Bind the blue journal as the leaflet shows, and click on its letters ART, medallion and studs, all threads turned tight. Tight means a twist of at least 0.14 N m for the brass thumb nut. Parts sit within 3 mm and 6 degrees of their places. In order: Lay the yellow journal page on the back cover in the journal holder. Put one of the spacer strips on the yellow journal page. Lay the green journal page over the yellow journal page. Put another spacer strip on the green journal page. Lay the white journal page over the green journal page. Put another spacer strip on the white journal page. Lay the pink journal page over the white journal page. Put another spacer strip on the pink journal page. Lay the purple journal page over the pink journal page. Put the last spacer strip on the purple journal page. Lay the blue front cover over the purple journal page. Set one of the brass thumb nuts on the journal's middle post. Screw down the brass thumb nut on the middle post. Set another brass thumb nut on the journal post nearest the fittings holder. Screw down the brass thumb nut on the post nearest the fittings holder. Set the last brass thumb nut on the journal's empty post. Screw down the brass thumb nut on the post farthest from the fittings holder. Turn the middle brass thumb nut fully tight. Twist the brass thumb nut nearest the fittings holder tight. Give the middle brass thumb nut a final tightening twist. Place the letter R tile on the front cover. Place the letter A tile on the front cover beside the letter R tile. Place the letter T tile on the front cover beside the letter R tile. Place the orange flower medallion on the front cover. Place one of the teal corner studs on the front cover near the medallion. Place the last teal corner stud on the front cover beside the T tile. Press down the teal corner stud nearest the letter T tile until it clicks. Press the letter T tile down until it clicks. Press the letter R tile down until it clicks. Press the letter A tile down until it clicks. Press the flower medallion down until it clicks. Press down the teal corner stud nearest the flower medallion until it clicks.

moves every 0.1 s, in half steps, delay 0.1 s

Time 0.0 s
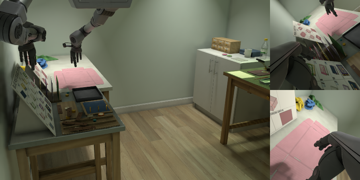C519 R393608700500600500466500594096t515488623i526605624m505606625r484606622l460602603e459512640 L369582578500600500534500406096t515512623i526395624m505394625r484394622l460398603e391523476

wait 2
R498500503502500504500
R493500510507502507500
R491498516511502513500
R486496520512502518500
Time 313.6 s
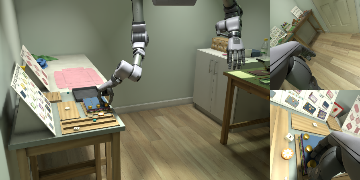C519 R461635585501600501400501507024t515527624i522566625m505566625r489540565l473538559e509559656 L626581586500600500517500599096t515512623i526395624m505394625r484394622l460398603e658523686

R500500503497384500500
R502498501498388499500
R500498500497396498500
R500498500497398498500
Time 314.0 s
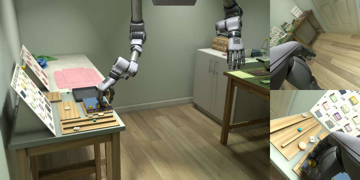C519 R461635585501600501427501432024t515527624i522566625m505566625r489540565l473538559e503557673 L626581586500600500517500599096t515512623i526395624m505394625r484394622l460398603e658523686

R499498502497404500500
R497498500497408500500
R498500499498408499500
R500498500500410497500
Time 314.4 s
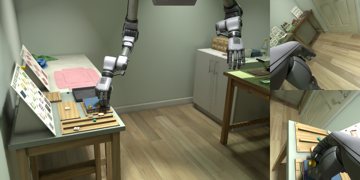C519 R461635585499600501488501401024t515527624i522566625m505566625r489540565l473538559e489555678 L626582586500600500517500599096t515512623i526395624m505394625r484394622l460398603e658523686

R500498500500404497500
R498498499500394497500
R498498499500388497500
R500496497501384496500
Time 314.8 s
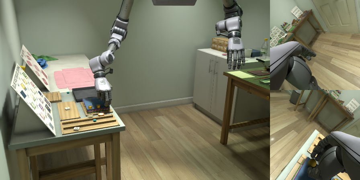C519 R461636586498600500561501421024t515527624i522566625m505566625r489540566l473538559e471552671 L626582586500600500517500599096t515512623i526395624m505394625r484394622l460398603e658523686

R500496497501384496500
R500498497500382497500
R498498499501384498500
R500500500504386498500
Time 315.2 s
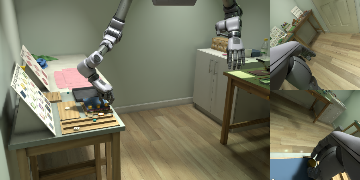C519 R460635586499600499600501506024t515527624i522566625m505566625r489540565l473538559e469553648 L626582586500600500517500599096t515512623i526395624m505394625r484394622l460398603e657523686

R500500497503384500500
R502500497503384500500
R502502497503390500500t500501500i500498500m500499500
R502502497503404500500i500499500
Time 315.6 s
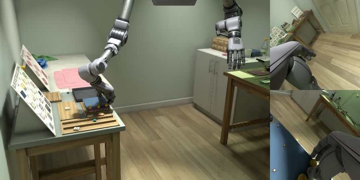C519 R460636585501600499569501572024t515527624i522566625m505566625r489540566l473538559e480553627 L626582586500600500517500599096t515512623i526395624m505394625r484394622l460398603e657523686

R501502498503428502500t500506499i500497499m500498499r500500499l500500499
R500500500502460501500t500502500i500497500m500498500r500500501l500500501
Rt500503501i500496501m500496501r500500501
R500500500502498501500t500497501i500497501m500497501
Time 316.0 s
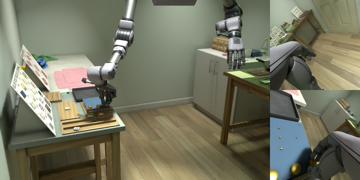C519 R460636585501600500542500591018t515530624i522563626m505563625r489540566l473538560e485553623 L626582586500600500517500599096t515512623i526395624m505394625r484394622l460398603e658523686

Rt500501500i500499500m500499500
Rt501507498i500497498m500498498r500500498l500500498
Rt501513496i500495497m500496497r500500497
Rt501508498i500496499m500497499r500500497l500500497
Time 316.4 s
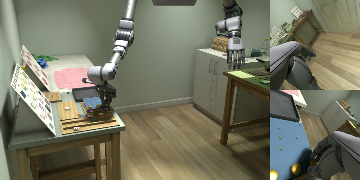C519 R460636585500600500541500591015t515532624i522561625m505561624r489540564l473538558e486553623 L626582586500600500517500599096t515512623i526395624m505394625r484394622l460398603e658523686

R500500500500508500500t501508498i500495499m500496499r500500497
R500500500500532500500r500500497l500500498
R500500500500560500500t501509498r500500497l500500498
R499502502500588500500r500500497l500500498
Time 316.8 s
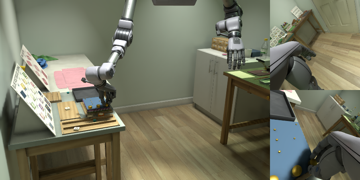C519 R461636585500600500561500579014t515532624i522561625m505561625r489540561l473538556e482552625 L626582586500600500517500599096t515512623i526395624m505394625r484394622l460398603e658523686

R499502502500608500500t501510497i500494498m500495498r500501497l500500498
R500500503498616499500t501511497i499493498r500501497l500501498
R502500501498616499500t502512497m500494498l500501498
R502500501498616499500r500501498l500501498
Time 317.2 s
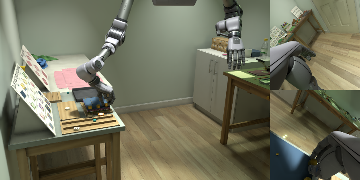C519 R461637585499600501600501508013t514533624i522561625m505561625r488541557l473539553e471553642 L626582586500600500517500599096t515512623i526395624m505394625r484394622l460398603e658523686

R502500501498616499500l500501498
R502500501498616499500t502512496r500502499
R502502501498614499500
R502502501497616500500
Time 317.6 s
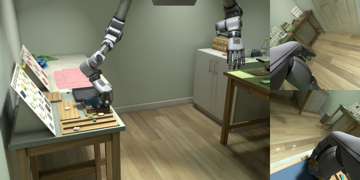C519 R461637585500600502570501429013t515533624i522561625m505561625r488543556l472540551e469552666 L626582586500600500517500599096t515512623i526395624m505394625r484394622l460398603e658523686

R501500498497614500500
R501500498497604500500
R501500498498592503500
R501500498499588504500
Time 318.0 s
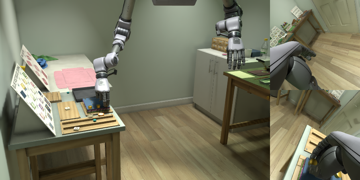C519 R461637585501600501500501400013t515533624i522561625m505561625r488543556l472540551e485554677 L626582586500600500517500599096t515512623i526395624m505394625r484394622l460398603e658523686

R501500498500588503500
R501500498499586502500
R501500498500590503500
R501500498500594503500
